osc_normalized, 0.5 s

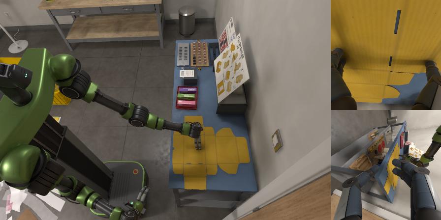R 384 -162 875, 29 88 -37, 12 35 93, 28, tips 0 -23 145, 12 22 147, -12 22 147. L 704 226 805, 15 -1 -99, 2 100 -1, 126, tips 0 94 133, 12 -92 135, -12 -92 135. Base. Camera 620 -424 2155, -10 54 -83, 100 4 -9

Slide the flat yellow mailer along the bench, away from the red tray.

[0.000, 0.000, 0.000, 0.000, 0.000, 0.000, 0.56, 0.000, 0.000, 0.000, 0.000, 0.000, 0.000, 0.000, 0.000, 0.000, -0.157, -0.241, -0.002, 0.000, 0.000, 0.000, -1.00, 0.000, -0.008, 0.004, 0.000, 0.000, 0.000, 0.000, 0.000, 0.000, 0.000, 0.000, 0.000]
